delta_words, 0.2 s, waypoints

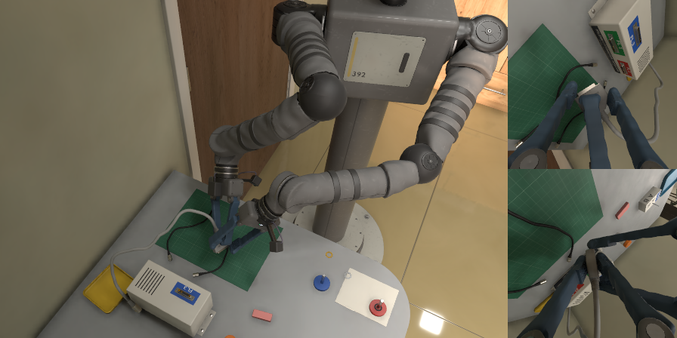R -73 1055 588, -5 65 -76, 64 -56 -53, 14. L -67 1051 571, -64 76 -13, -75 -65 -15, 52. Camera 1154, 1 79 61, 100 -1 0

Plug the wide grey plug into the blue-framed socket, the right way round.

R right 1 up 1 tipaway 0 close 14 L left 1 open 19
